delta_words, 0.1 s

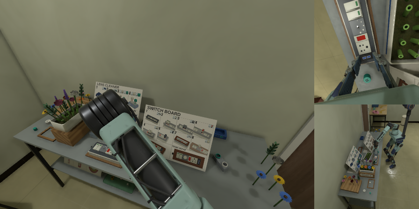R -231 687 512, -1 100 0, 31 0 95, 44. Base. Camera 1536, 0 57 82, 100 0 0

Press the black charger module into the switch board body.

R down 10 tipaway 0 close 10
